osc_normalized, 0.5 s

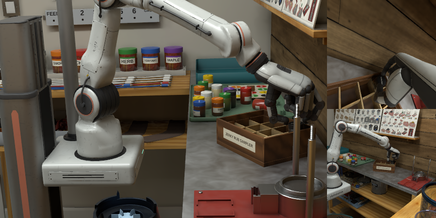R 654 -228 81, 13 5 -99, 96 -24 12, 19, tips 24 38 155, 25 94 157, 9 64 89, -14 61 80, -32 59 73. Base. Camera 410 -1591 509, -8 96 -26, 100 7 -4

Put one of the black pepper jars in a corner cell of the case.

[0.000, -0.002, -0.080, 0.000, 0.000, 0.000, 0.94, 0.003, 0.000, 0.006, 0.000, 0.000, 0.000, 0.000, 0.000, 0.000, 0.000, 0.000, 0.000, 0.003, 0.000, -0.007, 0.000, 0.000, 0.000]
